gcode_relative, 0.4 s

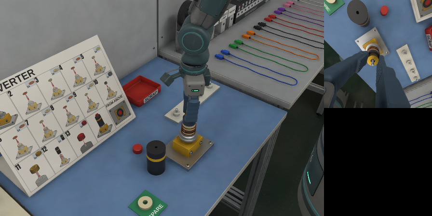R 505 -70 149, 3 -7 -100, 40 -92 8, 26. Base. Camera 334 632 748, 26 -73 -64, -94 -34 1

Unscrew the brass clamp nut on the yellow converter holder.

G91 G1 X6.4 Y8.8 Z1.0 A-0.1 B-0.1 C48.0 S15.9
